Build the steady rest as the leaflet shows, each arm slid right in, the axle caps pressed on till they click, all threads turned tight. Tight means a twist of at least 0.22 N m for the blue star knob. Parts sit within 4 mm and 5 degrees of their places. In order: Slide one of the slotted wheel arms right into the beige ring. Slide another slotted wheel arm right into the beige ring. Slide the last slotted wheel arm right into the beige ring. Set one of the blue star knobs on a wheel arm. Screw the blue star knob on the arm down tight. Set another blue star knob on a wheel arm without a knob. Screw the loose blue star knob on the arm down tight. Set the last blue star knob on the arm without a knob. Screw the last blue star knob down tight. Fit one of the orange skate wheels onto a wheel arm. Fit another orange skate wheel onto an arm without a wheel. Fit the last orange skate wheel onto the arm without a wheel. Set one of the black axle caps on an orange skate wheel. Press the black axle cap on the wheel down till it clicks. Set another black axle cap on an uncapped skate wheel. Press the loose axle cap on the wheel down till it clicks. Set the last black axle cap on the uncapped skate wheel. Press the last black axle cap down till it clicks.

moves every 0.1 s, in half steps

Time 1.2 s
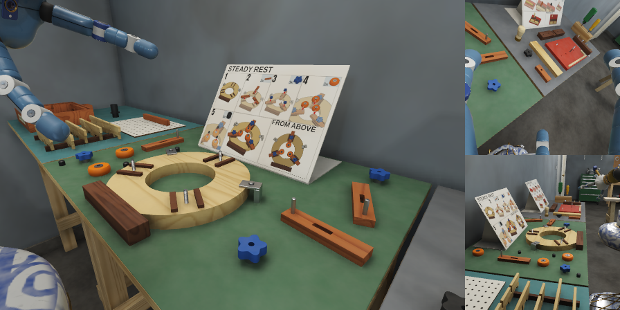C521 R472497310590540483481500402142t500418647i571541647m429541647e424427252

hold
R502510500501504506500t500503501i497498501m503498501
R502526500504512516500t500511504i486492505m514492505
R504536501507516523500t500505500i496498500m504498500
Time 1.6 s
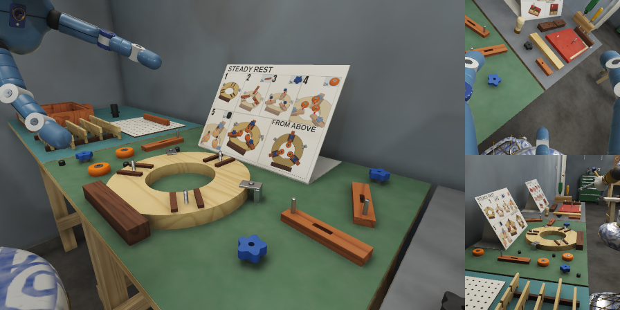C521 R472501310586547478475500403134t500424649i564537649m436537649e424427254

R504538501508516525500t500507502i490494503m510494503
R502536502510516525500t500496497i505503497m495503497
R503534506512518525500t500500499i501501498m499501498
R503532510514518524500t500500498
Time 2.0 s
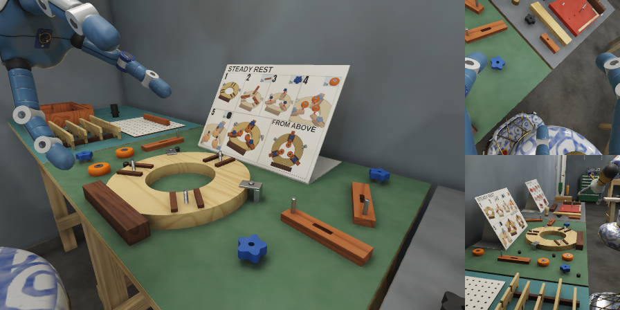C521 R473509311572563472462502407133t500425647i564537648m436537648e424426258

R503532510514518524500t500504499i499500498m501500498
R504530512515516522500t500505499i498499499m502499499
R504528514517516520500t500505500i497498500m503498500
R506524515517518520500i496497500m504497500
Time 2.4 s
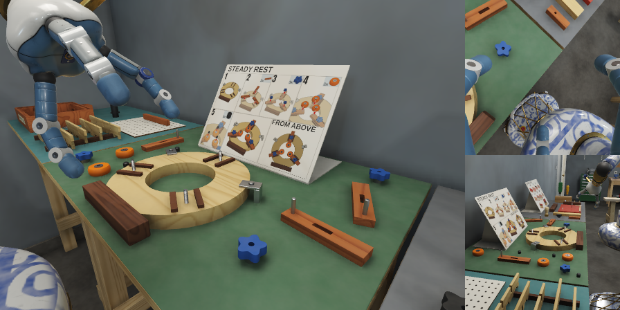C521 R473516313558576471450505413125t500430647i561536647m439536647e424426261

R508522517519518520500t500502500i496497500m504497500
R511522521521518517500t500502500i496498500m504498500
R513520520520518515500t500503500i496498500m504498500
R515516522520518513500i496498500m504498500
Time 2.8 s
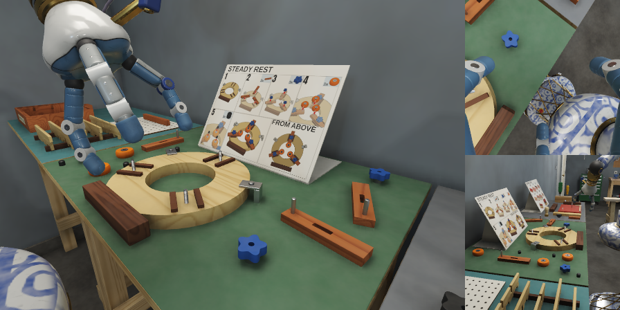C521 R475520317546585475439509421117t500433647i557533647m443533647e425426265

R520514523522518513500t500503500i496498500m504497500
R521512523524518513500t500503500i496497500m504497500
R526510525524518511500t500504500i496497500m504497500
R530508524523520509500t500508500i496497500m504498500
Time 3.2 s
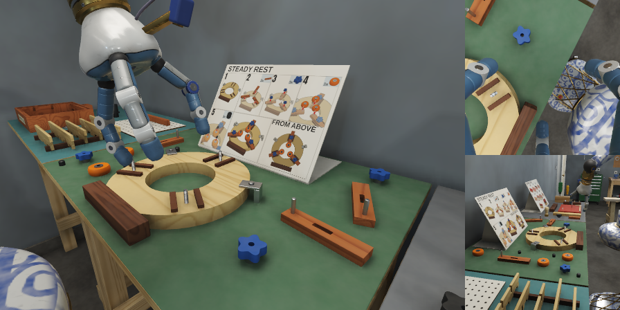C521 R480524323534593485426516434106t500437647i552530647m448530647e426426268

R534506523525520507500t500504500i496498500m504498500
R538502523525520507500t500507500i496498500m505498500
R542500522525520505500t500502500i496498500m504498500
R548498522525520503500t500507500i496498500m504498500
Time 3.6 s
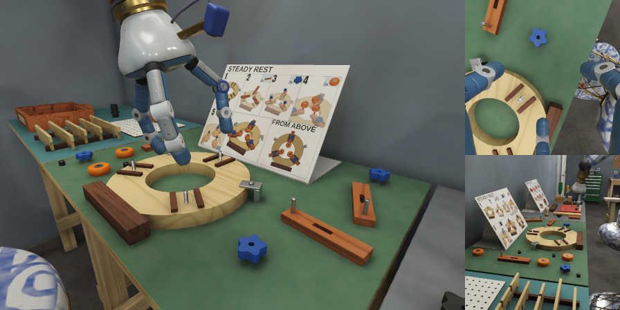C521 R489524328528596497416523450095t500444647i548528647m452528647e428426271

R549496519526522500500t500502500i496498500m504497500
R555494514526522500500t500507500i496498500m504497500
R558492510526522498500t500502500i496497500m504497500
R564488507524522497500t500507500i496497500m504498500
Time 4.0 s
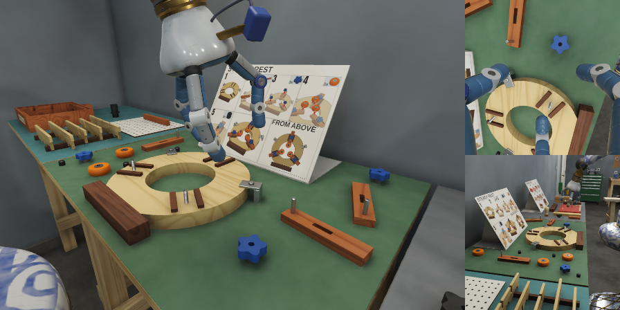C521 R501523331529595510410531470085t500449647i543525647m457525647e430426274

R565488505523522495500t500504500i496497500m505498500
R569486500523524495500t500505500i496498500m505498500
R572484494525524492500t500505500i495498500m504498500
R571482490523524493500t500505500i495498500m504497500
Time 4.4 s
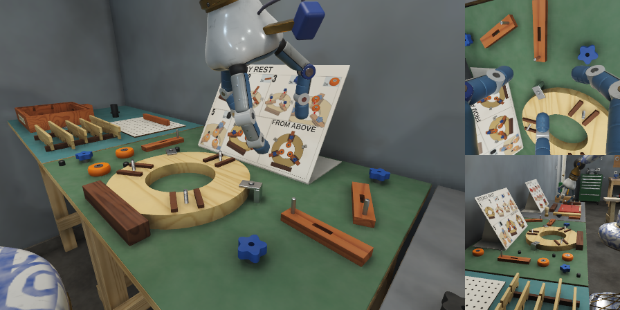C521 R514520332534592519408537489075t500454647i540523647m461523647e432426277

R569482486521524491500t500505500i496498500m503498500
R551486489515516492500t500507498i491495498m510494498
R523494493t500502500i499499500m501499500
R504498497502502498500
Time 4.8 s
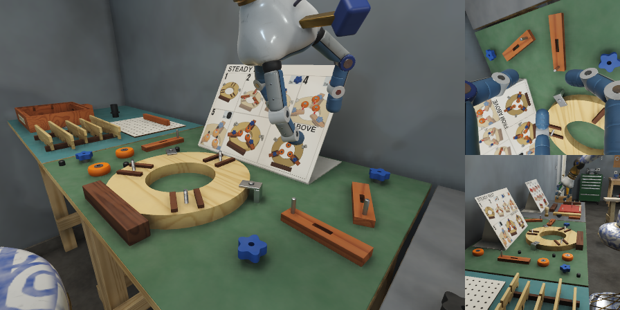C521 R525517329541588525409541504061t500461646i533519646m467519646e434427279

Rt500498501m497502501
hold
hold
B504500505
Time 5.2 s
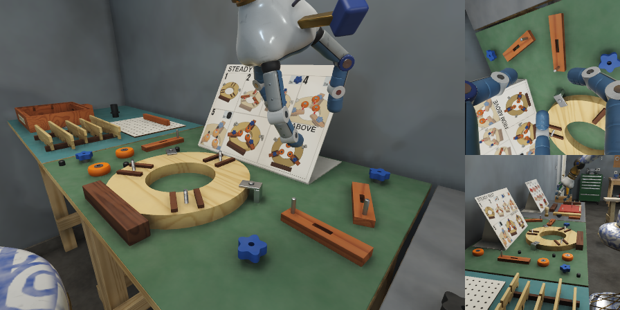C521 R525517329542588525409542504065t500459647i535520647m465520647e434427278

B512499519
R502500502 B522498534
B529498544
B531498547
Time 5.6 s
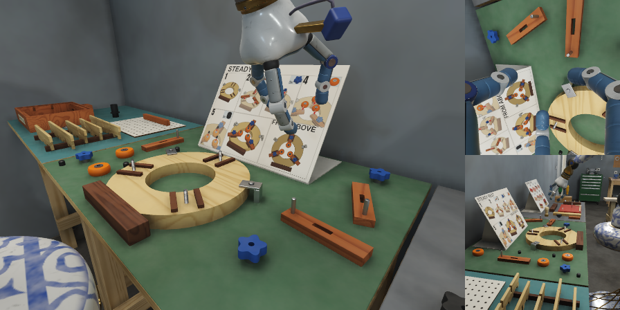C521 R526517346539588529409542495066t500459647i536520647m465520647e439427284

B527498540
B518498527
hold
hold
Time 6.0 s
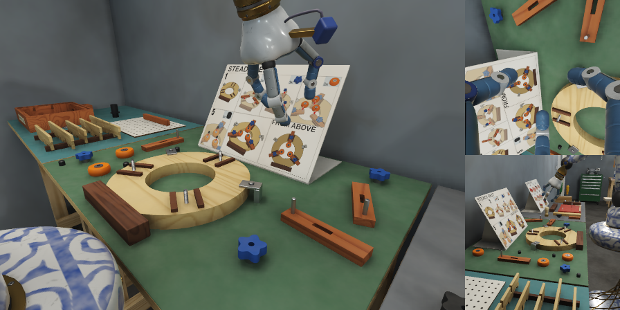C521 R525517356537588531410542489066t500459647i536520647m465520647e444427291

hold
hold
hold
hold
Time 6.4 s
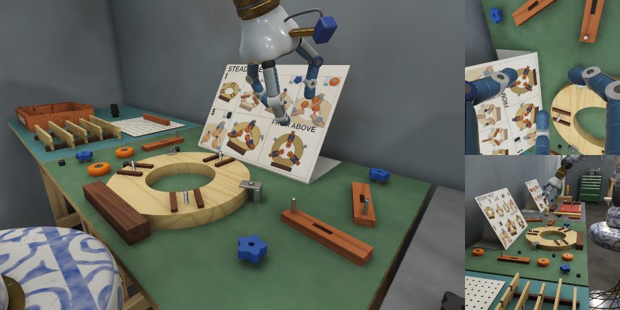C521 R525517356537588531410542489066t500459647i536520647m465520647e444427291

R510482501
R524466501502504502500
R555468502505510503500
R584480506505516505500
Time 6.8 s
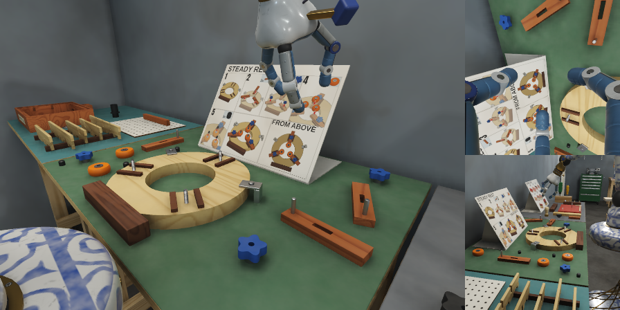C521 R533512356537588531409540494066t500459647i536520647m465520647e445427293

R600494508503520510500
R602504506502522512500t500501500i499500500
R596522505500522516500
R588546506497524519500
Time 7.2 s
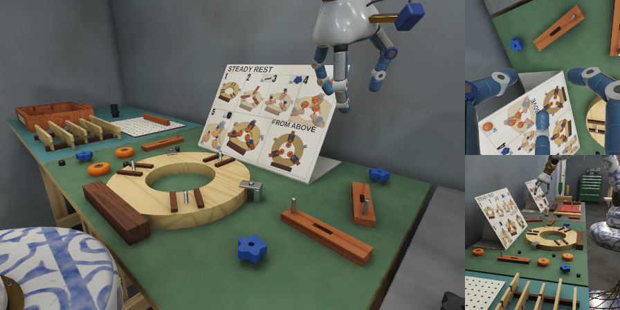C521 R554515357531592525405530509065t500460647i535521647m465520647e459434309

R572570506493526521500
R553584505491526523500t500501500i499499500m501499500
R537594503489526524500
R527598502488526526500
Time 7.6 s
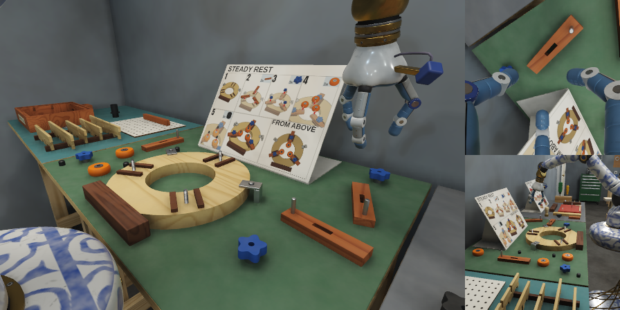C521 R564534358518598513404514526063t500461647i534520647m466520647e476449323

R517598504486524526500e563590548
R512594502483520525500
R507576503487516520500
R504554501492510513500
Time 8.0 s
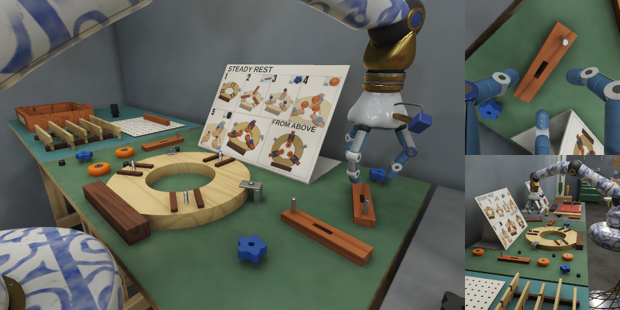C521 R566550358503600502407502538063t500461647i534520647m466520647e489468330

R502528498497506507500t500499500
hold
R498498500500500500500
hold
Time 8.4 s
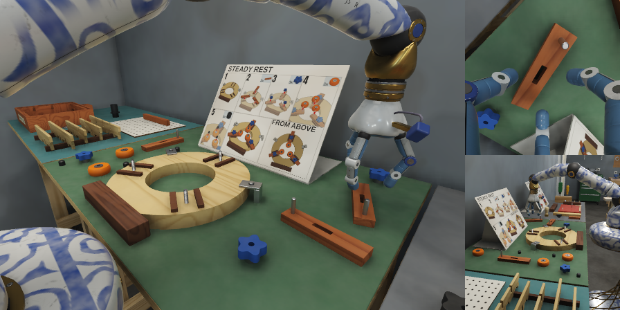C521 R566554358500600500408500540063t500460647i534520647m466520647e491471331

R500500502
R497510505498498498500
R493522507495496497500
R495538507
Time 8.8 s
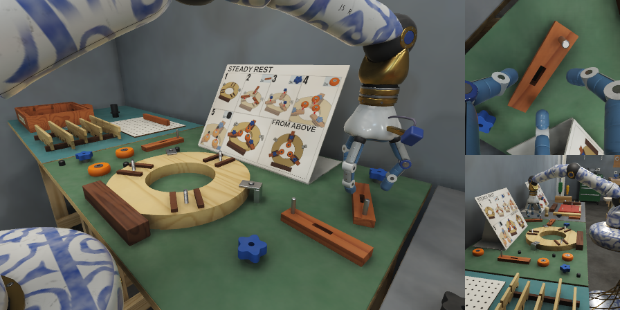C521 R565557359501600498408502538063t500460647i534520647m466520647e490472332

R498548502
R500546500
R500532500
R500516500
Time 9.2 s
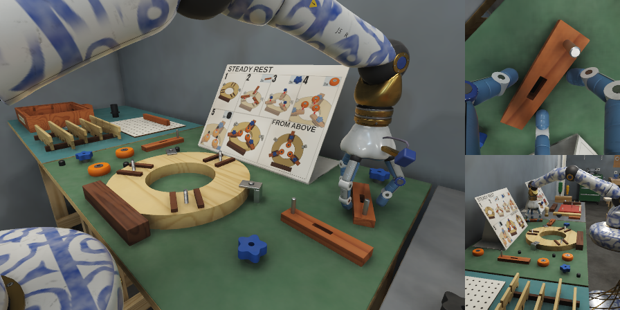C521 R565566359501600498408502538063t500460647i534520647m466520647e491476333

hold
hold
Rt500503500i498499500m503499500
Rt500509500i493496500m507496500
Rt500502500i498499500m502499500
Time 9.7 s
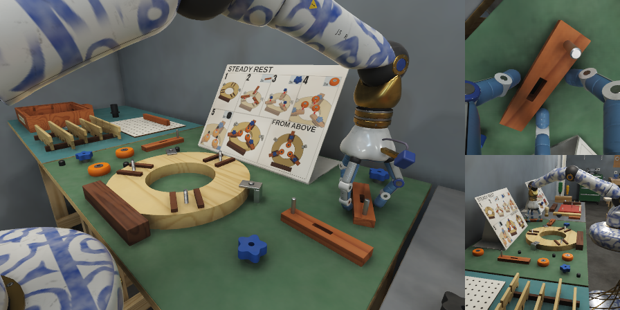C521 R565566359501600498408502538055t500465647i531518647m469518647e491476334

Rt500504499i494497499m506497499
Rt500503500i497498500m503498500
Rt500505500i496498500m504498500
Rt500504500i497498500m503498500
Rt500501499
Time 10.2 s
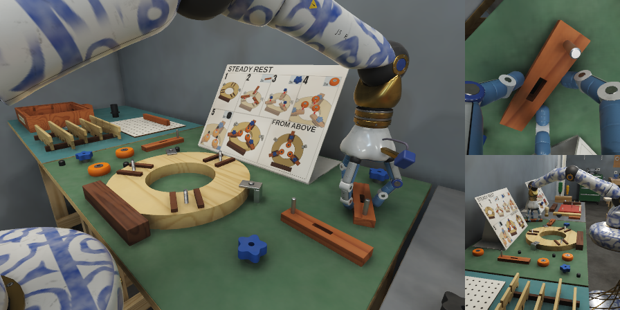C521 R565566359501600498408502538047t500468647i527516647m474516647e491476334

Rt500503499i496497499m504497499
hold
Rt500505499i496497499m504497499
hold
Rt500505499
R498496498i498497499
R486482490
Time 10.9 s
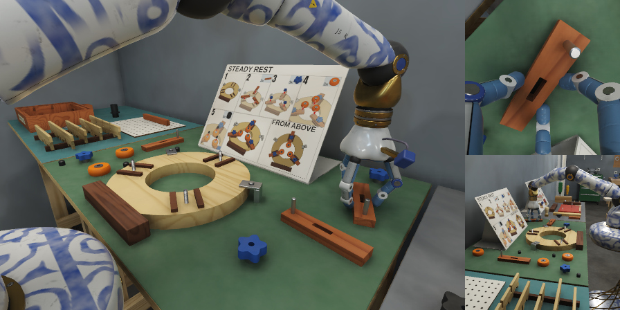C521 R565565359501600498408502538043t500468647i524515646m476515646e491476334

R473464480500502500500
R454444476500506500500e451434499
R434432479498508500500i499496499m501496499
R418432493498510500500
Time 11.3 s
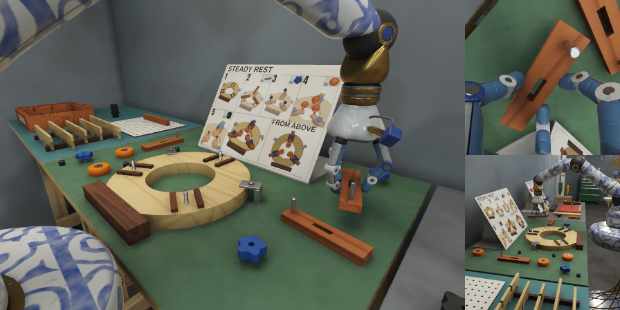C521 R554553354502600498410503543043t500468647i524515646m476515646e482462333

R413442510498512502500
R409456531498512502500
R410468547498512502500
R412480561498512502500e437484515
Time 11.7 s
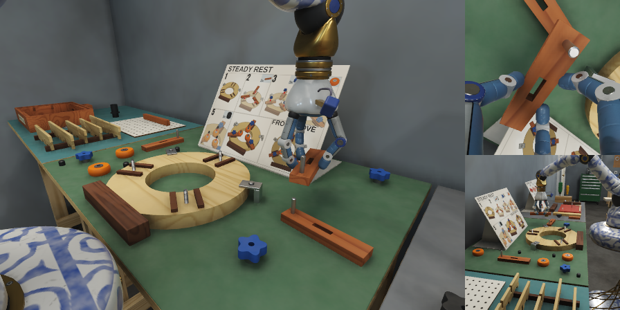C521 R535545362502600498414502551043t500468647i524514646m476514646e466450332

R417490568498512502500e445496522
R420496574498514502500e451500523
R422500574498514502500e455504523
R422500574498512502500e457508522
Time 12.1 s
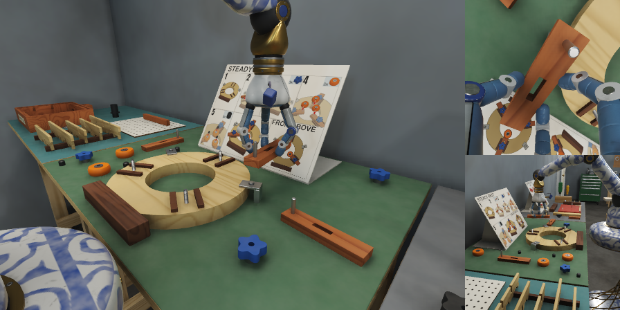C521 R518544378501600497419503559043t500468647i524514646m476514646e455450336

R422500574500512500500e459510522
R424498574500512500500e459512522
R422500574500512502500e461516524
R424502574500512502500
